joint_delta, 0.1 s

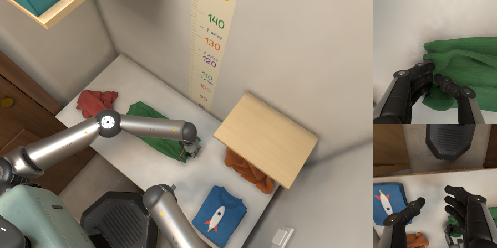R joints 115 32 -112 130 -70 11 85, 397 -129 153, 0 0 -100, -18 98 0, 39, tips 0 -29 145, 23 28 147, 0 28 147, -23 28 146. L joints 88 -4 -112 47 -70 14 69, 634 -6 17, 1 -4 -100, -27 96 -4, 0, tips 0 7 141, 23 -10 144, 0 -11 145, -23 -9 144. Torso joints 693. Base. Camera 415 -215 1176, 24 26 -94, 74 -67 1

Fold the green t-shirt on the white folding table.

R500500500499500500500501t500500500i500499500m500500500r500500500 L500505501507499496502499t500496499i500503500m500504499r500502500 B500500500
